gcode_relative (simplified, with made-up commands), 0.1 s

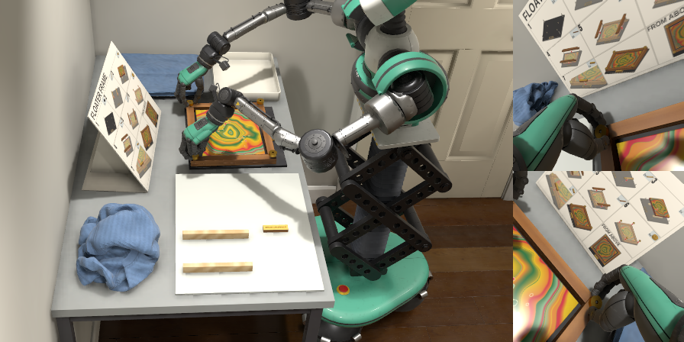R 614 -245 48, -1 1 -100, 96 29 -1, 17, tips 16 31 124, 23 62 126, 6 65 126, -9 40 63, -21 39 57. L 615 46 48, 0 0 -100, -96 -26 0, 17, tips 16 -30 124, 24 -61 126, 6 -63 125, -9 -40 63, -21 -39 57. Base. Camera 716 1655 1300, -14 -76 -63, -99 13 7

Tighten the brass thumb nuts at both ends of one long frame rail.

T1 G91 G1 X0.5 Y0.1 Z0.1 A0.1 B0.0 C-9.4 S2.4
T1 M100 (thumb) -0.8 -1.0 0.2
T1 M100 (middle) 0.3 -0.3 -1.0
T1 M100 (ring) -0.5 0.0 -1.6
T1 M100 (little) -0.1 0.2 -1.2
T2 G91 G1 X-0.3 Y0.0 Z0.1 A-0.1 B0.1 C-9.2 S2.3
T2 M100 (little) -0.2 -0.1 -1.1
